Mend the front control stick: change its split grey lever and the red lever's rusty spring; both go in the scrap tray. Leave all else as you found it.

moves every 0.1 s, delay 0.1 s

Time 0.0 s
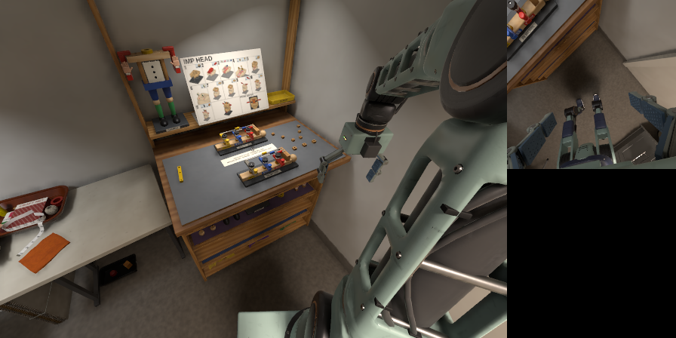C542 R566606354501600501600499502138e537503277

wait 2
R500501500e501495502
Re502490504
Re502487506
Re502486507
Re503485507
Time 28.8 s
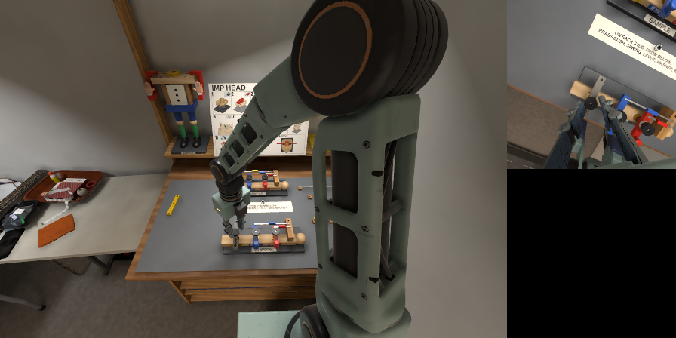C542 R481648338500600500586500551033e518510297

R500500499500559500500
R500500500500558500500
R500500500500559499500
R500500500501559499500
R500500500501559499500
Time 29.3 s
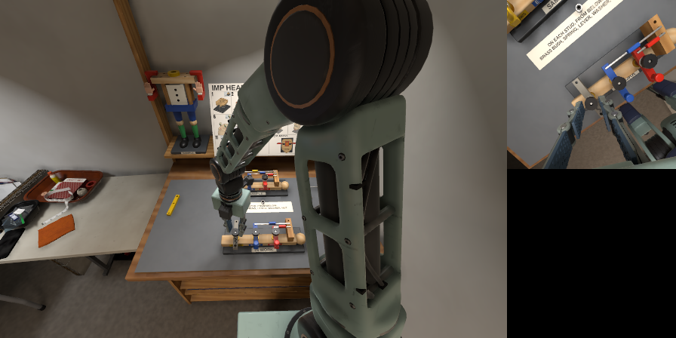C542 R481648338500600500583500444033e512509293

R500500500500558500500
R500500500500559500500
R500501500500559499500
R500503500500558499500e491501497
R500505500501559500500
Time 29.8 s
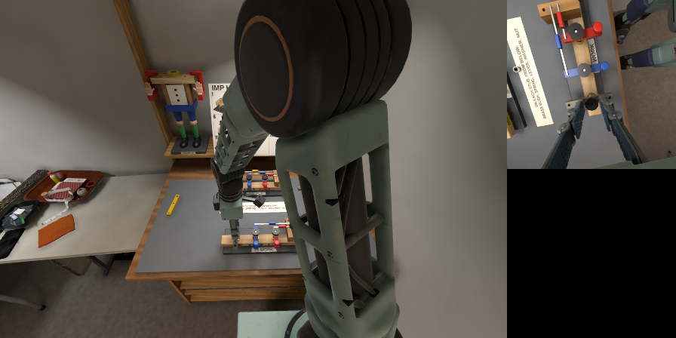C542 R481649338500600500487500401033e506509290

R500506500501555500500
R500504499500533499500
R500501500500512499500
R500500501500502500500
R500500500
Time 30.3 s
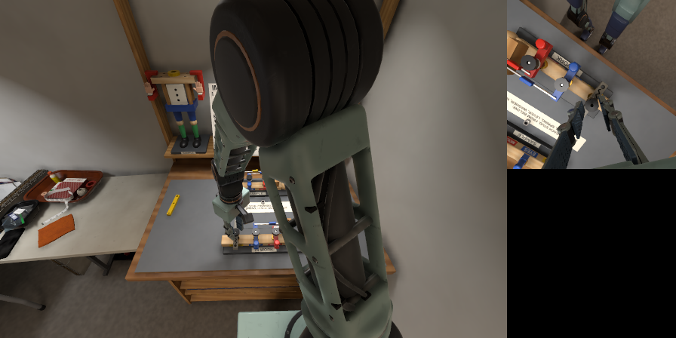C542 R481650338500600500438500421033e503510289

hold
R500500500500499500467
hold
hold
hold
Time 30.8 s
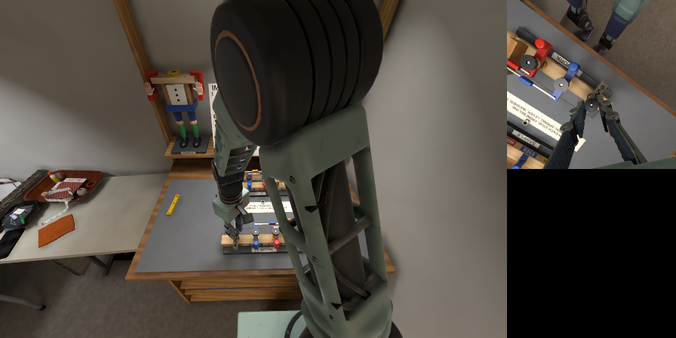C542 R481650338500600500439500421025e503510290

hold
hold
R500500500500496500500
R500500500500476500500
R501500500500453500500
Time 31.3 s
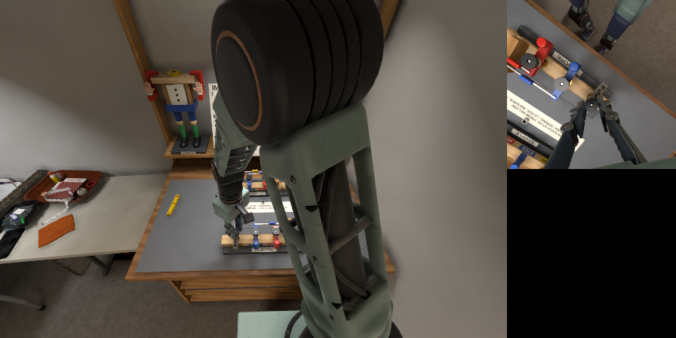C542 R481650338500600500452500412025e504510290

R501500500500443501500
R501500500500441501500
R501500500500441500500
R501500501500440500500
R501500501499441500500
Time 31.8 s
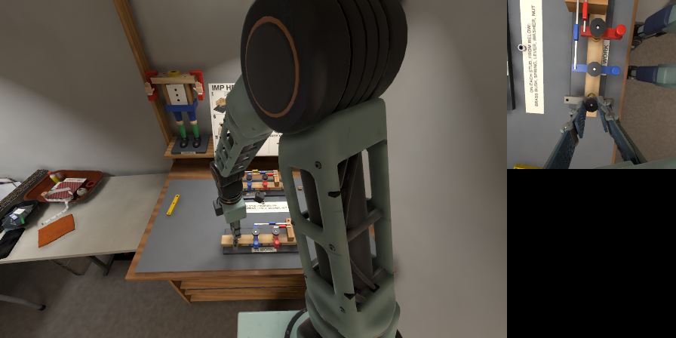C542 R481650338500600500556500417025e509510293

R501500501499441500500
R501500500499441500500
R501500500499441500500e515501510
R501500501499441500500
R501500501499442500500
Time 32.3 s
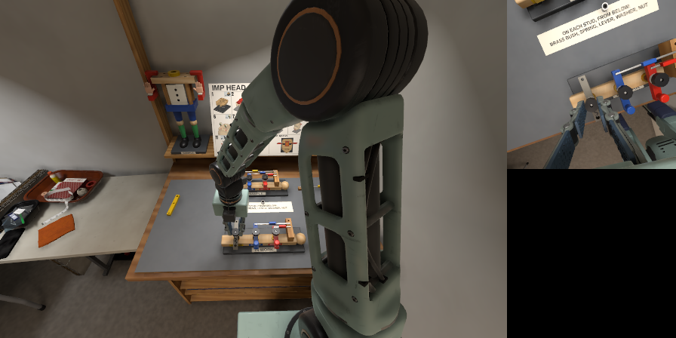C542 R480650338500600501599500515025e516510298

R501500501499442500500
R501500501499442500500
R501500501499440500500
R501500501499441500500
R501500501499441500500
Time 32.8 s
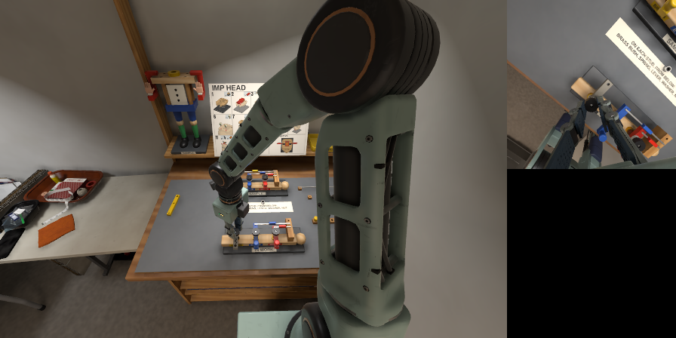C542 R480650338500600501531499595025e523512302

R502500501499441500500
R502500501499441500500
R502500501499442500500e521509515
R502500501499442500500
R502500501498441500500
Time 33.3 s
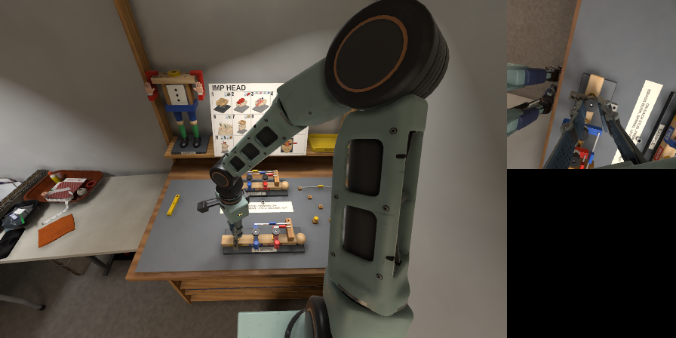C542 R480650338499600501429499570025e533515308

R502500501499440499500
R502500501499444499510
R502500501499466499508
R501500500500488500500
hold
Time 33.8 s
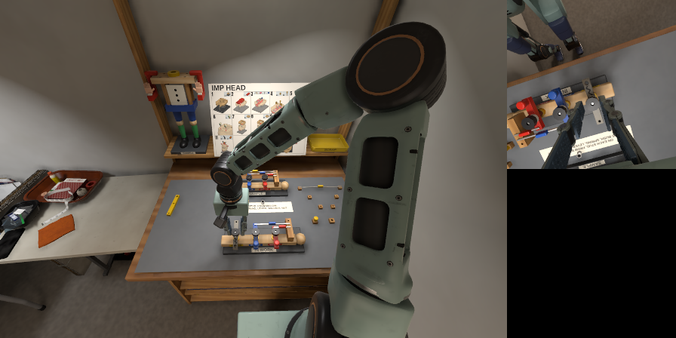C542 R481650338500600500400500501033e540520313

R499500499500505500500
R500496499500525500500
R500493500500547500500
R500494499500558499500
R500498500500559499500
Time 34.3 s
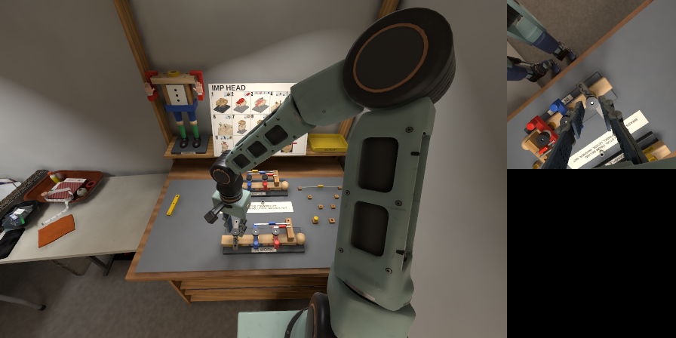C542 R481648338500600500418500557033e535515308

R499500501500559500500
R500499500501559500500
R500499500501559500500
R500500500500559499500
R500500500500558499500
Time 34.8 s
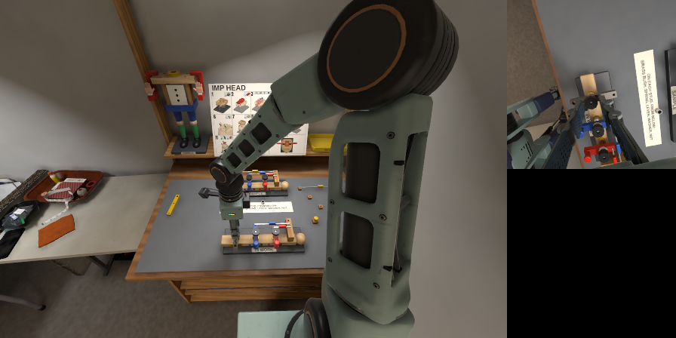C542 R481648338500600500515500599033e525511302

R500500500500559500500
R500500500501559500500
R500500500500559500500
R499500500500559500500
R500500500500559499500
